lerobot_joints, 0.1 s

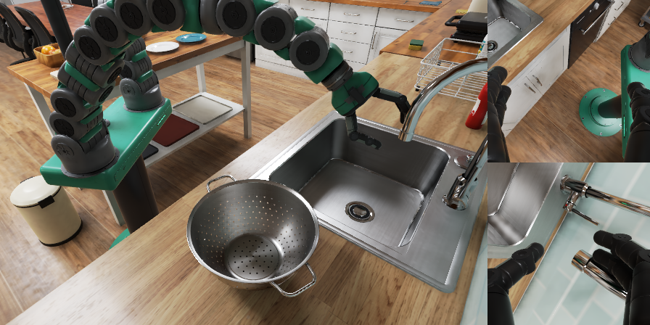R joints 3 14 3 13 -10 12 -13, 915 -344 1118, 75 -15 -65, 66 22 72, 53, tips 0 -36 145, 12 35 146, -12 34 146. L joints -9 -3 22 21 0 30 17, 427 120 1248, 7 -71 -70, -100 -10 0, 126, tips 0 75 145, 12 -74 147, -12 -74 147. Camera 711 -910 1451, -15 78 -61, 99 16 -3
{"right_j1.pos": 3.1, "right_j2.pos": 13.9, "right_j3.pos": 3.1, "right_j4.pos": 13.4, "right_j5.pos": -10.5, "right_j6.pos": 11.7, "right_j7.pos": -12.6, "right_grip.pos": 42, "right_thumb_x.pos": 0.0, "right_thumb_y.pos": -36.3, "right_thumb_z.pos": 145.2, "right_index_x.pos": 11.5, "right_index_y.pos": 34.8, "right_index_z.pos": 146.4, "right_middle_x.pos": -11.5, "right_middle_y.pos": 33.7, "right_middle_z.pos": 146.2, "left_j1.pos": -9.3, "left_j2.pos": -2.9, "left_j3.pos": 21.9, "left_j4.pos": 21.4, "left_j5.pos": -0.2, "left_j6.pos": 30.1, "left_j7.pos": 16.8, "left_grip.pos": 100, "left_thumb_x.pos": 0.0, "left_thumb_y.pos": 75.1, "left_thumb_z.pos": 145.4, "left_index_x.pos": 11.5, "left_index_y.pos": -74.1, "left_index_z.pos": 146.5, "left_middle_x.pos": -11.5, "left_middle_y.pos": -74.1, "left_middle_z.pos": 146.5}

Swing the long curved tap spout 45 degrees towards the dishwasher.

{"right_j1.pos": 3.3, "right_j2.pos": 13.7, "right_j3.pos": 3.0, "right_j4.pos": 13.6, "right_j5.pos": -10.6, "right_j6.pos": 11.5, "right_j7.pos": -12.3, "right_grip.pos": 42, "right_thumb_x.pos": 0.0, "right_thumb_y.pos": -36.2, "right_thumb_z.pos": 145.2, "right_index_x.pos": 11.5, "right_index_y.pos": 35.1, "right_index_z.pos": 146.4, "right_middle_x.pos": -11.5, "right_middle_y.pos": 32.4, "right_middle_z.pos": 145.9, "left_j1.pos": -9.3, "left_j2.pos": -2.9, "left_j3.pos": 21.9, "left_j4.pos": 21.4, "left_j5.pos": -0.2, "left_j6.pos": 30.1, "left_j7.pos": 16.8, "left_grip.pos": 100, "left_thumb_x.pos": 0.0, "left_thumb_y.pos": 75.2, "left_thumb_z.pos": 145.4, "left_index_x.pos": 11.5, "left_index_y.pos": -74.1, "left_index_z.pos": 146.5, "left_middle_x.pos": -11.5, "left_middle_y.pos": -74.1, "left_middle_z.pos": 146.5}
